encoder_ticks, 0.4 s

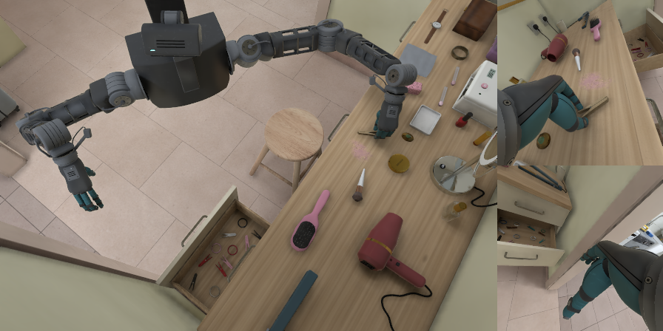R joints 0 80 41 128 86 -98 32, 391 -400 501, 0 0 -100, 100 0 0, 96, tips 15 -12 123, 21 106 124, 4 106 125, -13 107 122. L joints 63 88 -44 81 107 -78 -34, 493 582 428, -1 0 -100, -88 47 0, 9, tips 15 -30 124, 15 -64 126, 6 -44 74, -10 -40 66. Torso joints 245. Base. Camera 894 -40 1489, -38 12 -92, 34 94 -2
2047,2956,2513,3508,3022,938,2407,96,15,-12,123,21,106,124,4,106,125,-13,107,122,2760,3045,1550,2973,3264,1161,1661,9,15,-30,124,15,-64,126,6,-44,74,-10,-40,66,245,0,0,2048

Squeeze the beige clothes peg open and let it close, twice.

2047,2956,2513,3508,3022,938,2407,96,15,-12,123,21,106,124,4,106,125,-13,107,122,2760,3045,1550,2973,3264,1161,1661,0,16,-42,122,18,-51,122,6,-44,72,-10,-40,65,245,0,0,2048
